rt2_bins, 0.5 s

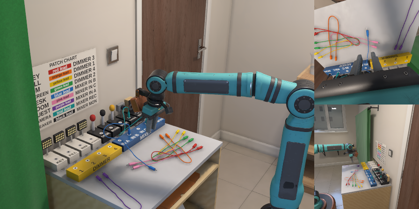R 487 375 196, 14 5 -99, -40 92 0, 26. Camera -710 1126 949, 76 -50 -41, -54 -84 2

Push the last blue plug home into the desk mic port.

0 116 131 131 124 138 126 194
